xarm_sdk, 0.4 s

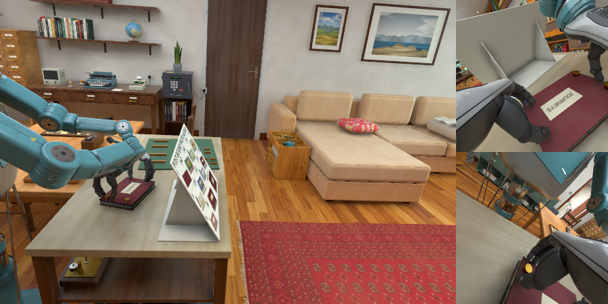R 409 -101 842, -3 4 -100, -66 75 5, 34, tips 19 21 125, 21 70 125, 4 70 126. L 551 -8 842, -21 -27 -94, -66 74 -7, 57, tips 19 -11 124, 21 -83 125, 5 -84 125. Base. Camera 293 -1109 1388, 49 79 -36, 86 -51 6
right.set_servo_cartesian([409.2, -101.4, 841.7, 177.3, 0.1, -138.4])
right.set_gripper_position(305)
right.move_thumb(18.8, 20.9, 124.9)
right.move_index(20.8, 70.4, 125.1)
right.move_middle(3.9, 70.3, 125.6)
left.set_servo_cartesian([551.1, -8.0, 841.6, -176.0, -19.7, -139.6])
left.set_gripper_position(509)
left.move_thumb(19.2, -11.4, 124.0)
left.move_index(21.2, -83.4, 125.5)
left.move_middle(5.4, -84.3, 125.2)
base.move(0.0, 0.0, 0.0)

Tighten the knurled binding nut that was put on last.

right.set_servo_cartesian([411.3, -102.6, 838.7, 177.1, -0.2, -123.9])
right.set_gripper_position(311)
right.move_thumb(14.3, 20.1, 125.0)
right.move_index(20.3, 70.2, 125.2)
right.move_middle(3.9, 70.2, 125.6)
left.set_servo_cartesian([550.0, -5.7, 833.8, -176.4, -19.7, -139.5])
left.set_gripper_position(519)
left.move_thumb(15.3, -10.0, 124.1)
left.move_index(21.1, -83.6, 125.5)
left.move_middle(4.5, -83.3, 124.9)
base.move(0.2, 0.2, 0.0)
